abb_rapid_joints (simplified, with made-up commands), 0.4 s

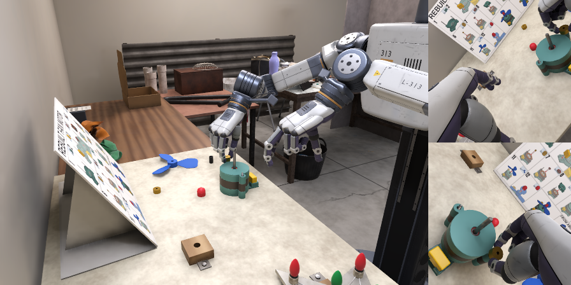R joints 53 42 -54 107 46 -73 30, 587 -155 84, 3 -1 -100, 93 38 2, 7, tips 14 31 124, 17 62 126, 7 44 71, -10 40 63, -21 39 57. L joints 80 39 -76 117 55 -80 57, 528 73 162, 0 0 -100, -94 34 0, 96, tips 15 11 123, 24 -104 125, 6 -104 125, -10 -40 66, -21 -39 60. Torso joints 666. Base. Camera 942 578 462, -37 -85 -38, -92 40 -2
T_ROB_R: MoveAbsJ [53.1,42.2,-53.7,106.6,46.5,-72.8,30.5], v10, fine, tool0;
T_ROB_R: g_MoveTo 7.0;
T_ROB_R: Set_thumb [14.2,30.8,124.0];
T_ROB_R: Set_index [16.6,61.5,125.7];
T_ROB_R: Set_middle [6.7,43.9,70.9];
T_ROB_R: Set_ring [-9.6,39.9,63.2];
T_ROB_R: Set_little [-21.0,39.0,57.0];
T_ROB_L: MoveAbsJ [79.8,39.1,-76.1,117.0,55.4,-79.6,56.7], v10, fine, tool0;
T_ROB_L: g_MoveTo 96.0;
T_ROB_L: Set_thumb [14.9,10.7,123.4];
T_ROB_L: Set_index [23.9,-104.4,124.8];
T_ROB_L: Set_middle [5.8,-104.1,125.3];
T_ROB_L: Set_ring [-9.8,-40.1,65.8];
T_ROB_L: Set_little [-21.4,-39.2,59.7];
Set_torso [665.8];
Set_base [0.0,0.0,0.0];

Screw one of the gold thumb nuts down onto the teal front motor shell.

T_ROB_R: MoveAbsJ [53.2,28.8,-55.2,105.3,21.0,-105.2,76.8], v150, fine, tool0;
T_ROB_R: g_MoveTo 0.0;
T_ROB_R: Set_thumb [16.6,44.4,119.6];
T_ROB_R: Set_index [18.4,46.1,120.6];
T_ROB_R: Set_middle [6.7,44.0,67.0];
T_ROB_R: Set_ring [-9.7,39.9,59.3];
T_ROB_R: Set_little [-20.6,39.0,54.2];
T_ROB_L: MoveAbsJ [79.8,39.1,-76.1,117.0,55.4,-79.6,56.8], v10, fine, tool0;
T_ROB_L: g_MoveTo 95.8;
T_ROB_L: Set_thumb [15.1,10.8,123.4];
T_ROB_L: Set_index [23.9,-104.5,125.0];
T_ROB_L: Set_middle [5.8,-104.3,125.3];
T_ROB_L: Set_ring [-9.8,-40.1,65.7];
T_ROB_L: Set_little [-21.2,-39.2,59.8];
